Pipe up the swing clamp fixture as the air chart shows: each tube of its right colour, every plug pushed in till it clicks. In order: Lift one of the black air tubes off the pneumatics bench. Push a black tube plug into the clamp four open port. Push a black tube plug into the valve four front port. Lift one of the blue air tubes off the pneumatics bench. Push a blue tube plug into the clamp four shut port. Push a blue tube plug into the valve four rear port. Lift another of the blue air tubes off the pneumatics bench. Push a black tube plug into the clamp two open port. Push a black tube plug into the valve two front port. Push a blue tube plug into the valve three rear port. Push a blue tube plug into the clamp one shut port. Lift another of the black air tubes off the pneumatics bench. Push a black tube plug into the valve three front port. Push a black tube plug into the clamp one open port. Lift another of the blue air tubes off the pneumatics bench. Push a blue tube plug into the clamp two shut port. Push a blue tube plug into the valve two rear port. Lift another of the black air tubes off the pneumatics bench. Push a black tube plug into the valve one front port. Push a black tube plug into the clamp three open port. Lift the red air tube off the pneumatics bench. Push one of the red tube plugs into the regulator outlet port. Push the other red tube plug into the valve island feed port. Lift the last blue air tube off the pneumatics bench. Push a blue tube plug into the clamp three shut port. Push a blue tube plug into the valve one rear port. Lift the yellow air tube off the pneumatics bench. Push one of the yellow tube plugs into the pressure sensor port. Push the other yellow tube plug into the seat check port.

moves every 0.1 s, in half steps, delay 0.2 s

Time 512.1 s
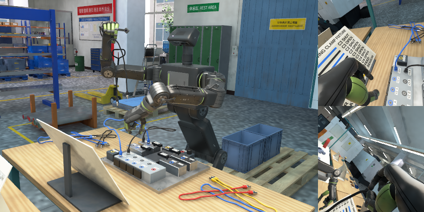C513 R445503613513570430527429435000t517534607i519550608m507545563r490543556l478542551e422549703 L477595543503595531600500490015t515474624i515432626m506457574r490460566l479461560e562560564

hold
hold
hold
hold
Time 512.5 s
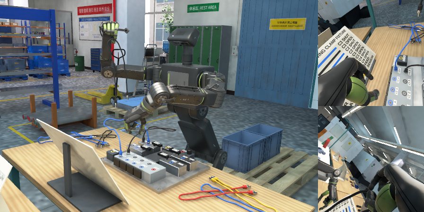C513 R445503613513570430527429435000t517534607i519550608m507545563r490543556l478542551e422549703 L477595543503595531600500490015t515474624i515432626m506457574r490460566l479461560e562560564

hold
hold
R494514500
R486532499
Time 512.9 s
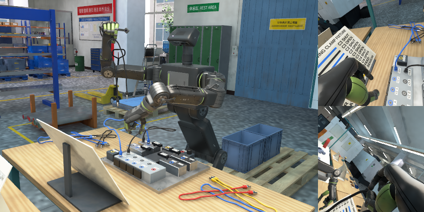C513 R445503613513570430527429435000t517534607i519550608m507545563r490543556l478542551e422549703 L477595543503595531600500490015t515474624i515432626m506457574r490460566l479461560e562560564

R482546497
R482554497 L500498506
R486560499e496540520 L492498521
R491562501 L484498535
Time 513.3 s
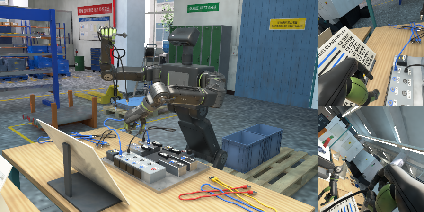C513 R441513611513570430527429435000t517534607i519550608m507545563r490543556l478542551e422556705 L477595543503595531600500490015t515474624i515432626m506457574r490460566l479461560e562560564

R495564502 L479498548504498500500
R497564503 L475500553508496501500
R501562503 L472500556508496501500
R501562503502498501500 L472498556509496499500
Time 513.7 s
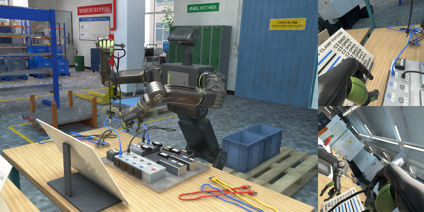C513 R439527611513570430527429435000t517534607i519550608m507545563r490543556l478542551e421566711 L472595552503594534600500492015t515474624i515432626m506457574r490460566l479461560e562561564

R501560503506498502500 L475498554511496500500
R502556505512498502500 L475500554511496500500e486504503
R502552505519498505500 L475500554511496500500e488502504
R500548504527498508500 L475498554508496501500
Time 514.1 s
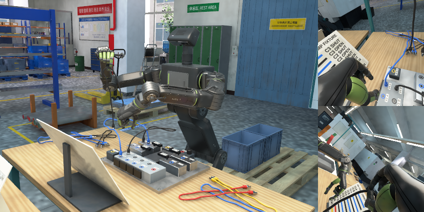C513 R439542612513574434529434431000t517534607i519550608m507545563r490543556l478542551e422573715 L466596566503591541600499495015t515474624i515432626m506457574r490460566l479461560e560563564

R500546504529496509500 L475500554508496501500
R502544505529496509500 L473500552511496500500
R502546505529496509500 L473500552511496500500
R502544507529496509500 L476498551508498501500
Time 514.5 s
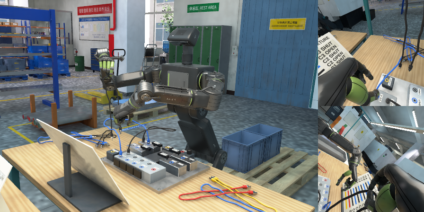C513 R439554613509587452534452419000t517534607i519550608m507545563r490543556l478542551e422571714 L459596577501588548600499498015t515474624i515432626m506457574r490460566l479461560e557564565

R502540507524496509500 L481498544
R502532505521496508500 L484498537
R503518503513498505500 L494498521
L500498506
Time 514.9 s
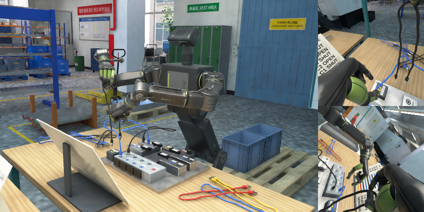C513 R438562615505594467539467414000t517534607i519550608m507545563r490543556l478542551e422568711 L455596585501587550600500498015t515474624i515432626m506457574r490460566l479461560e554565566

hold
hold
hold
hold
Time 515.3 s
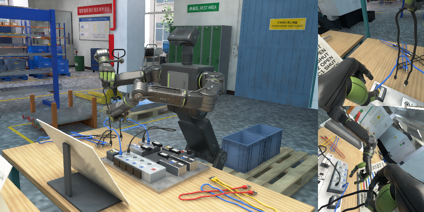C513 R438563615504595469539469413000t517534607i519550608m507545563r490543556l478542551e422568711 L455596586501587550600500498015t515474624i515432626m506457574r490460566l479461560e554565566

L504498500
hold
L504498500
Le500494500
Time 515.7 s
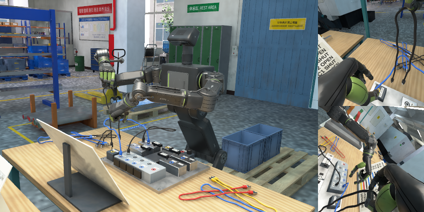C513 R438563615504595468539469413000t517534607i519550608m507545563r490543556l478542551e422568711 L455596586501587550600500498015t515474624i515432626m506457574r490460566l479461560e554565566

hold
hold
hold
hold
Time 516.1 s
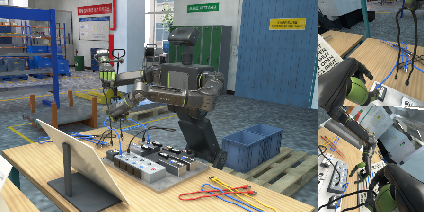C513 R438563615504595468539469413000t517534607i519550608m507545563r490543556l478542551e422568711 L455596586501587550600500498015t515474624i515432626m506457574r490460566l479461560e554564566

hold
hold
hold
hold
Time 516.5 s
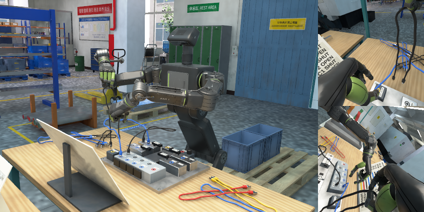C513 R438563615504595468539469413000t517534607i519550608m507545563r490543556l478542551e422568711 L455596586501587550600500498015t515474624i515432626m506457574r490460566l479461560e554564566

hold
hold
hold
hold
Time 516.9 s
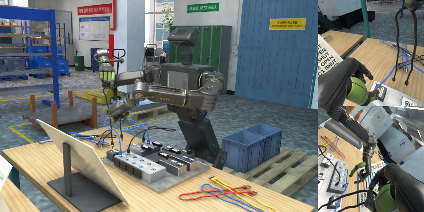C513 R438563615504595468539469413000t517534607i519550608m507545563r490543556l478542551e422568711 L455596586501587550600500498015t515474624i515432626m506457574r490460566l479461560e554564566

hold
hold
hold
hold
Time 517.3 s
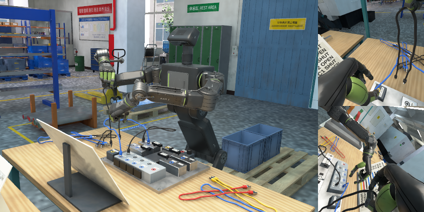C513 R438563615504595468539469413000t517534607i519550608m507545563r490543556l478542551e422568711 L455596586501587550600500498015t515474624i515432626m506457574r490460566l479461560e554564566

hold
hold
hold
hold
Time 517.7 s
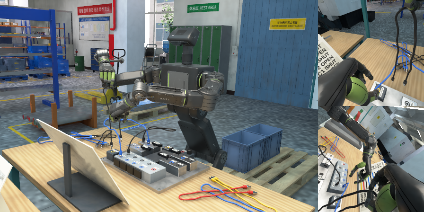C513 R438563615504595468539469413000t517534607i519550608m507545563r490543556l478542551e422568711 L455596586501587550600500498015t515474624i515432626m506457574r490460566l479461560e554564566

hold
hold
hold
hold
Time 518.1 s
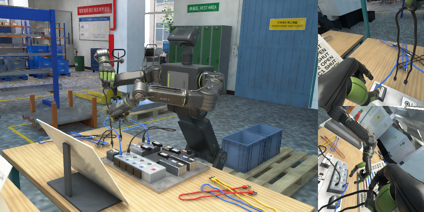C513 R438563615504595468539469413000t517534607i519550608m507545563r490543556l478542551e422568711 L455596586501587550600500498015t515474624i515432626m506457574r490460566l479461560e554564566

hold
hold
hold
hold
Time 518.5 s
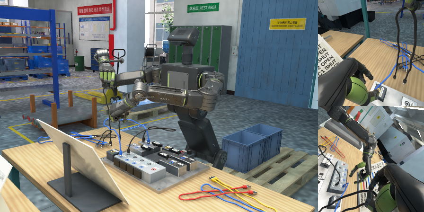C513 R438563615504595468539469413000t517534607i519550608m507545563r490543556l478542551e422568711 L455596586501587550600500498015t515474624i515432626m506457574r490460566l479461560e554564566

hold
hold
hold
hold
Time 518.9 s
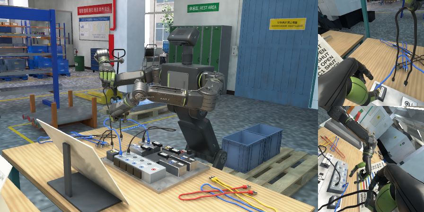C513 R438563615504595468539469413000t517534607i519550608m507545563r490543556l478542551e422568711 L455596586501587550600500498015t515474624i515432626m506457574r490460566l479461560e554564566

hold
hold
hold
hold
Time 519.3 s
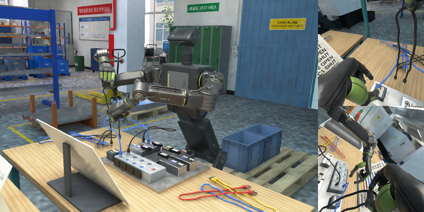C513 R438563615504595468539469413000t517534607i519550608m507545563r490543556l478542551e422568711 L455596586501587550600500498015t515474624i515432626m506457574r490460566l479461560e554564566

hold
hold
hold
hold
